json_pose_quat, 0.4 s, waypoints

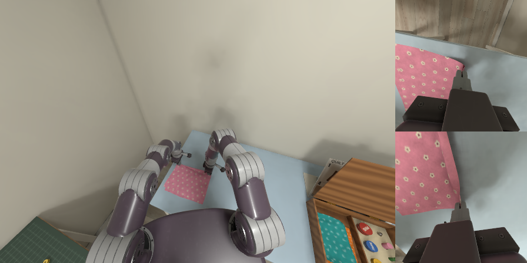R 444 -154 47, -2 0 -100, 87 -49 -2, 2. L 551 60 49, 0 0 -100, 88 -48 0, 2. Base. Camera 25 -12 940, 68 -9 -73, -14 -99 0
{"right": {"position": [0.444, -0.154, 0.047], "rotation": [0.004, -0.862, -0.507, 0.010], "gripper": 0.002}, "left": {"position": [0.551, 0.060, 0.049], "rotation": [0.001, -0.861, -0.508, 0.000], "gripper": 0.002}, "base": [0.000, 0.000, 0.000]}

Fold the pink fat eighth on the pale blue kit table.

{"right": {"position": [0.462, -0.164, 0.021], "rotation": [0.001, -0.862, -0.507, 0.007], "gripper": 0.000}, "left": {"position": [0.569, 0.049, 0.023], "rotation": [-0.002, -0.861, -0.508, -0.002], "gripper": 0.000}}
